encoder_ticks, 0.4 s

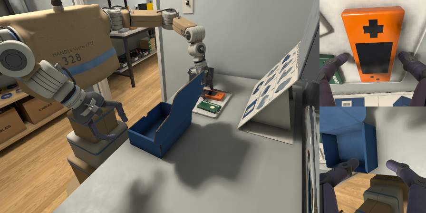R joints 104 53 -99 120 -54 0 -98, 423 -184 166, 30 46 -84, -15 -85 -51, 45, tips 0 -31 146, 0 30 146. L joints 86 45 -101 77 -59 -9 28, 519 375 22, 31 -2 -95, 5 100 0, 84, tips 0 51 146, 0 -50 146. Torso joints 462. Base. Camera 799 -482 525, -48 69 -54, 85 53 -8
3228,2646,920,3408,1431,2049,933,45,0,-31,146,0,30,146,3032,2559,896,2922,1380,1945,2367,84,0,51,146,0,-50,146,462,0,0,2048

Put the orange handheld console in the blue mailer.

3228,2646,920,3409,1431,2049,934,45,0,-31,146,0,31,146,3032,2560,896,2924,1380,1944,2368,72,0,44,146,0,-45,146,462,0,0,2048
